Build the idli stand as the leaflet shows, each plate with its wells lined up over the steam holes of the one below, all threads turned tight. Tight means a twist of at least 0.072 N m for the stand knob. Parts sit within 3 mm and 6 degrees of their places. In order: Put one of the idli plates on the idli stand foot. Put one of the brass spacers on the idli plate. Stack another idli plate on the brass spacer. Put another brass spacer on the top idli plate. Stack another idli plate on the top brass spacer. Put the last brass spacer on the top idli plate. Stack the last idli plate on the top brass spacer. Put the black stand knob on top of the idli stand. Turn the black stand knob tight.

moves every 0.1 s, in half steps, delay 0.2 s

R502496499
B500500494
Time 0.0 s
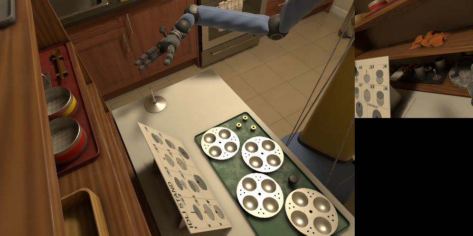C552 R457655446449507414423540550152t500408677i515590678m485590678e608666508

B500500479
B500500461
B500500450
R505496502 B500500449
B500500458
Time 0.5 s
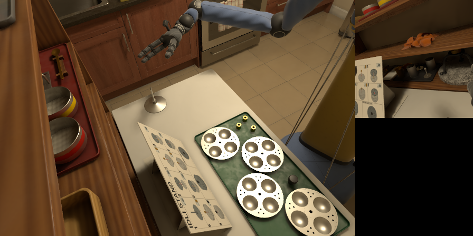C552 R459655464442507419427541555152t500408677i515590678m485590678e613666513

B500500475
hold
hold
hold
hold
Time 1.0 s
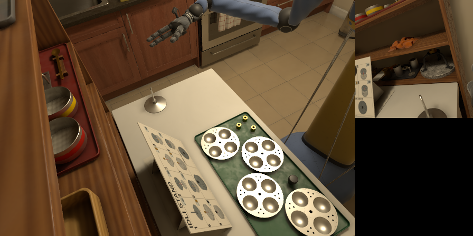C552 R465655487434507425433541562152t500408677i515590678m485590678e625666522

hold
Rt500501500i500499500m500499500
R502498493509500501500t500509500i500491500m500491500
R499500486517498500500t500505502i500498501m500498501
R494502479526498501500t500511504i500492503m500492503
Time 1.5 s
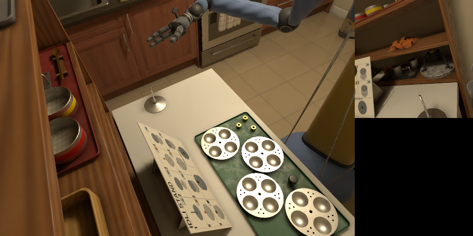C552 R465655487434507425433540562152t500409677i515589678m485589678e625666522

R492504473532496500500t500502499i500497499m500497499
R493506471537496501500t500500498i500498499m500498499
R492508469539494500500t500498497i500501498m500501498
R491506467539492500500t500501499i500499499m500499499
R491504467540490497500t500507502i500494501m500494501
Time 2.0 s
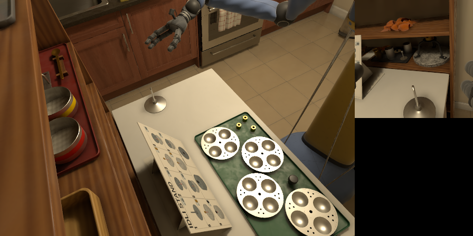C552 R463657481437527428431523569143t500417677i515582679m485582679e622661529

R491506467540490497500t500502500i500498500m500498500
R490506468540488497500t500507501i500495501m500495501
R490506468538486498500t500515502i500489502m500489502
R490506468537486496500t500501500i500499500m500499500
R491506467537484496500t500494499i500504499m500504499
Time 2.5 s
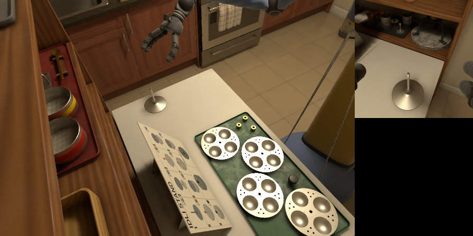C552 R459661473444552436425500566133t500422678i515578679m485578679e611651540

R491506467537484496500t500489497i500507498m500507498
R491506467536482494500t500494498
R490506468536480493500
R490506468536480493500
R490508468534480493500
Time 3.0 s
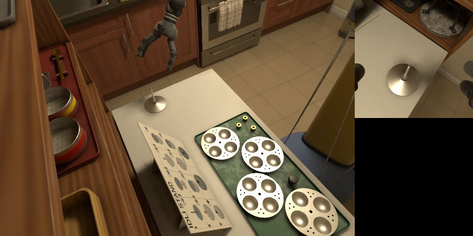C552 R456664465455573449415484551137t500419677i515579678m485579678e592635548

R491506465533478491500
R491504467532478490500
R490504469530478488500
R491504471526478490500e403404482
R494504474522480491500e414404484
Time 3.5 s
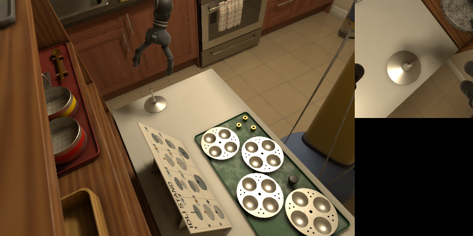C552 R453668456470589466406479528138t500419676i515579678m485579678e566614549

R495502483519484493500e429422478
R498502484516486492500e443450471
R497502486514488492500e452480461
R498502484512488493500e460496458
R499502486510490494500e466494462
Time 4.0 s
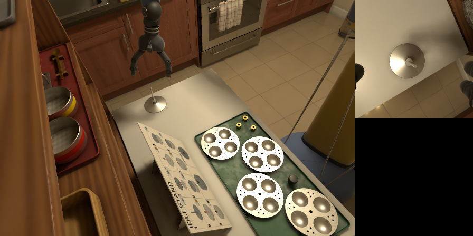C552 R451670451482596479402483509138t500419676i515579678m485579678e545594544

R497500486509490495500e464476469
R499500487509492495500e463468471
R499500487510492494500e463466471
R498498490509492495500e466464473
R499500487509490495500e468466472
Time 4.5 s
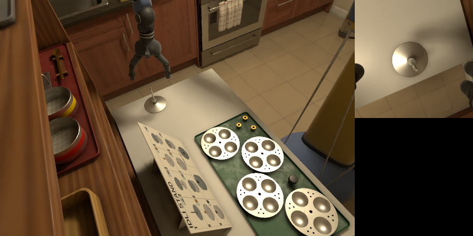C552 R450672447489599487401489499138t500419676i515579678m485579678e536588536

R498500490509490495500e469468471
R498500490509492495500e468468467
R498500490507492495500e471470469
R500500489507492495500e473472470
R502502489509492495500e471472464
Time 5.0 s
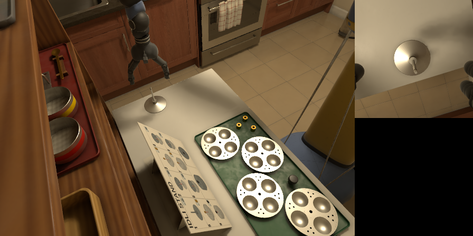C552 R449673445495600494401494490138t500419676i515579678m485579678e527579529

R498500490509492495500e470470462
R499498492507494495500e477478468
Re486490480
hold
hold
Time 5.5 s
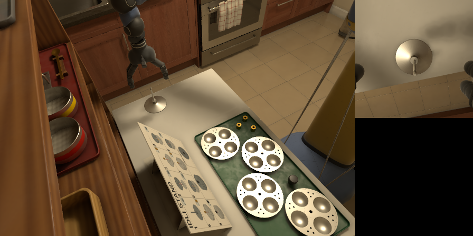C552 R448674443500600500401500483138t500419676i515579678m485579678e521570522

hold
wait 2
R504494499
R506492500
hold
R504496500
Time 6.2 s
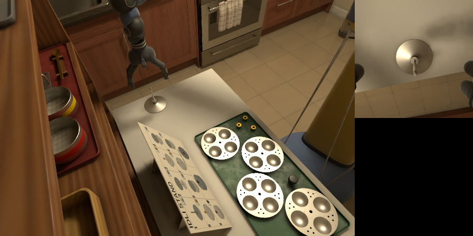C552 R448673442500600500401500483138t500419676i515579678m485579678e520570521

hold
R504498499
R517504489500496500500e499500496
R536512475500490500500e496492495
R556520461500484500500e493484494
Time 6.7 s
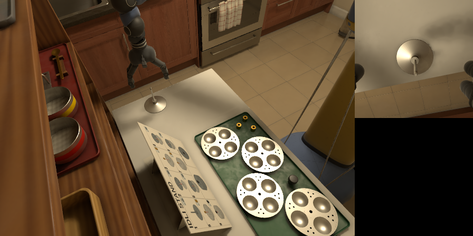C552 R448673442500600500401500483138t500419676i515579678m485579678e520570522

R571528451500480500500e489478489
R581534445500478500500e490490487
R586536441499476498500
R592540438499476498500
R591540437497476499500
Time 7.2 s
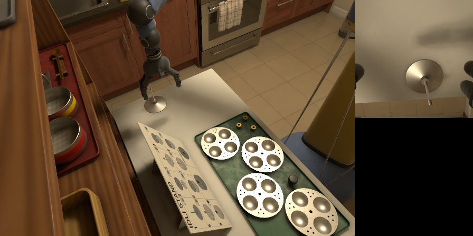C552 R465681431500600501406500467138t500419676i515579678m485579678e519566520

R594540438498474501500
R592538438500474500500
R591540437499476498500
R590540435499476498500e490534457
R591540437500474500500e489532455
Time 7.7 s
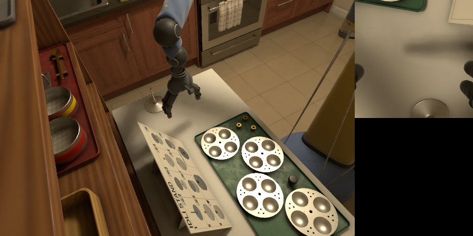C552 R488692414500600500416500446138t500419676i515579678m485579678e517573514

R589538437500474500500e490534452
R592540438499476498500e493540449
R590538439499476498500
R586536441500476500500
R578534446500478500500
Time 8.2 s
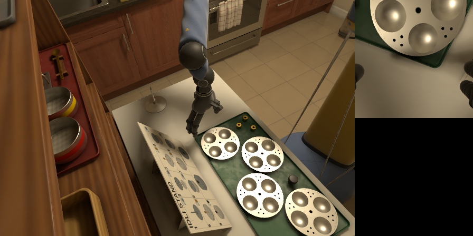C552 R510703397500600500430500429138t500419676i515579678m485579678e514582501

R564526456500484500500
R550520468498488501500
R531510481498492501500
hold
hold
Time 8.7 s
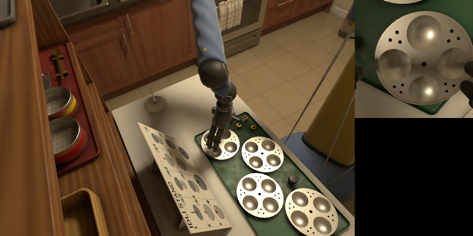C552 R527711386500600500442500419138t500419676i515579678m485579678e513592488

hold
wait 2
Ri500504500m500504500
Ri500513496m500513496
Ri500518493m500518493
Ri500517493m500517493
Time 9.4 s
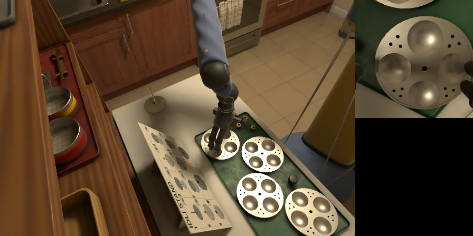C552 R527711385500600500443500418139t500419676i515580678m485580678e513593488

Ri500514494m500514494
Ri500509496m500509496
Ri500507497m500507497
Ri500506497m500506497
Ri500505498m500505498
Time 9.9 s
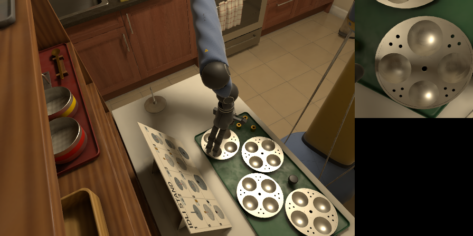C552 R527711385500600500442500418152t500419676i515602670m485602670e513593488

Ri500505498m500505498
Ri500504498m500504498
Ri500504498m500504498
R502500499i500505498m500505498
R502510506502500499500i500504498m500504498
R502522510i500504497m500504497e501504502
R501528508i500506496m500506496
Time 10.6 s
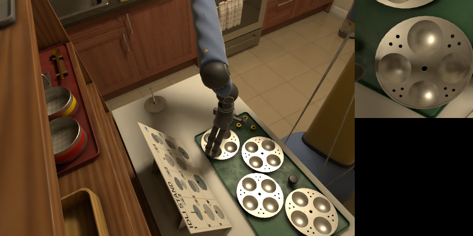C552 R527712385500600500442500418152t500419676i515613665m485613665e513593488

R501528504i500505497m500505497
R503524501
R502520499i500501499m500501499
R501514497
R500512496
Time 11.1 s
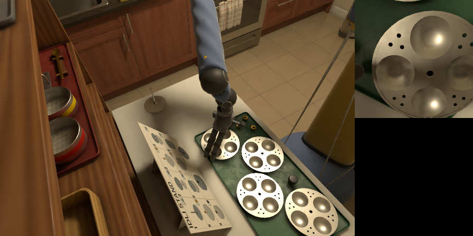C552 R527719387501600501442501418152t500419676i515620661m485620661e514596487

R499506496
R499502496
R501502497
hold
hold
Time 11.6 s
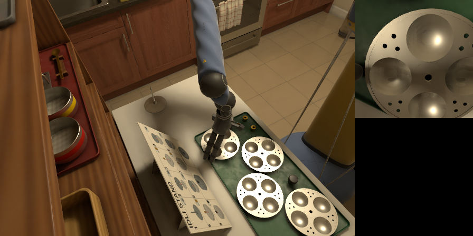C552 R526722386501600501442501418152t500417676i515621660m485621660e514597486

Ri500486510m500486510
Ri500484511m500484511
Ri500484511m500484511
Ri500483509m500483509
Ri500483509m500483509
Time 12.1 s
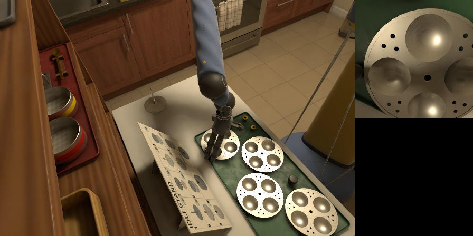C552 R526722386501600501442502418152t500416676i515609668m485610668e514597485

Ri500483508m500483509
Ri500482508m500483508
Ri500482508m500482508
Ri500482507m500482507
Ri500482507m500482507
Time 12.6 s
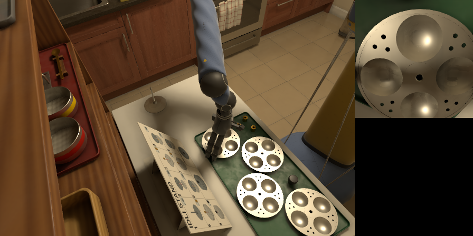C552 R526722385499600499443499418152t500413675i515598674m485600674e515597486

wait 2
Ri500497500m500495501
Ri500498500m500496501
hold
Rt500507502i500495501m500493502
Ri500494502
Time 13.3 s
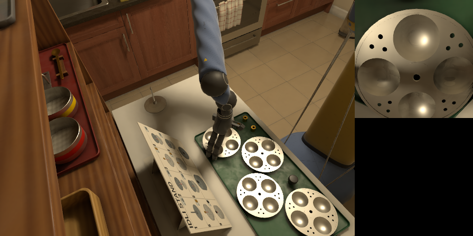C552 R526722385499600499443498418152t500411674i515597675m485597674e515597487

Rm500493503
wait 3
Ri500489504m500489504
hold
hold
Ri500491503m500490504
hold
Ri500492503
Rt500508502
hold
hold
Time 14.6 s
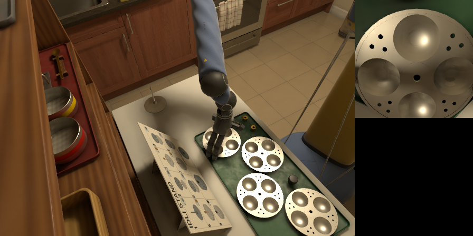C552 R526722385499600499443499418152t500410673i515596674m485597673e515597487

Ri500488504m500488504
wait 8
R503500501
R499500498
R499496496
R499490496
R499482496
R500472496t500510503
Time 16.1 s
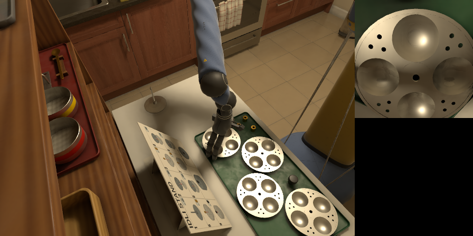C552 R526721385499600499443499418152t500409673i515594674m485595674e515597486

R503466497i500491503
R502466499m500491503
R502478499
R503490501m500490503
hold
